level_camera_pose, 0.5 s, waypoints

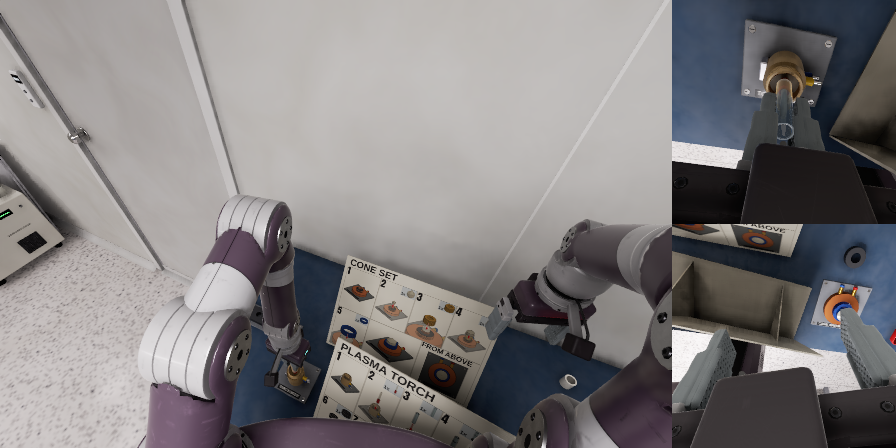R 332 508 247, 0 100 0, 100 0 -8, 94. L -113 798 306, 0 100 1, 90 0 -43, 15. Base. Camera 915, 0 70 72, 100 0 0
R583627312500600500600500492094 L472700327500600501590500457015 B500500500

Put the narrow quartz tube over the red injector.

L472702326500600501590500457000
